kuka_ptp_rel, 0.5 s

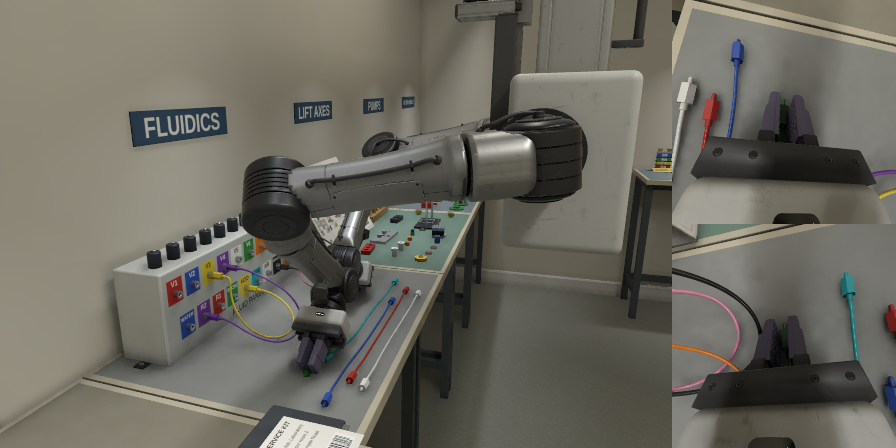R joints 82 13 -129 94 74 -106 -3, 446 -190 22, 3 -82 -57, -100 -4 0, 13. L joints 84 18 -134 105 74 -104 5, 402 232 22, 1 82 -57, 100 -1 0, 13. Torso joints 403. Base. Camera 52 976 494, 35 -90 -25, -93 -36 -2

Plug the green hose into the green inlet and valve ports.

R: PTP_REL {A1 11.26, A2 4.81, A3 0.07, A4 17.81, A5 -7.73, A6 0.76, A7 -5.54}
R: GRIP(0.2)
L: PTP_REL {A1 10.59, A2 1.70, A3 1.17, A4 12.41, A5 -4.78, A6 -0.76, A7 -9.03}
L: GRIP(0.2)
